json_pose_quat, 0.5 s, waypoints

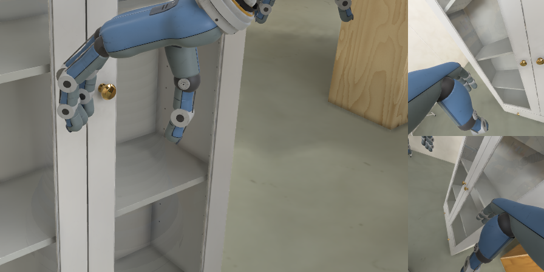R 473 -327 1192, -8 0 -100, 100 0 -8, 154, tips 26 -17 196, 37 167 198, 7 168 200, -22 168 194. L 792 196 1171, 15 -3 -99, -99 8 -15, 111, tips 27 -7 198, 37 -142 200, 7 -145 199, -22 -145 194. Camera 706 1098 1618, -3 -89 -46, -100 -1 7
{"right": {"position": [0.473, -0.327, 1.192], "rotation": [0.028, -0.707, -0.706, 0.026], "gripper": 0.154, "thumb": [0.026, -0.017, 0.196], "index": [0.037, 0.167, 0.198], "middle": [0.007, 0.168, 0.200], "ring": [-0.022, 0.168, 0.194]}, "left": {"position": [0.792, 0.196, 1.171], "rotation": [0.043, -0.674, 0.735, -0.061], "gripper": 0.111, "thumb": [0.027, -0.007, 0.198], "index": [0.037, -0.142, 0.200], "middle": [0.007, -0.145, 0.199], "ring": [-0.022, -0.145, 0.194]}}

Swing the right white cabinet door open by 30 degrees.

{"right": {"position": [0.425, -0.324, 1.180], "rotation": [0.074, -0.704, -0.702, 0.071]}, "left": {"position": [0.787, 0.118, 1.138], "rotation": [0.132, -0.570, 0.782, -0.214], "gripper": 0.074, "thumb": [0.027, -0.026, 0.198], "index": [0.037, -0.127, 0.200], "middle": [0.007, -0.123, 0.200], "ring": [-0.022, -0.129, 0.194]}}
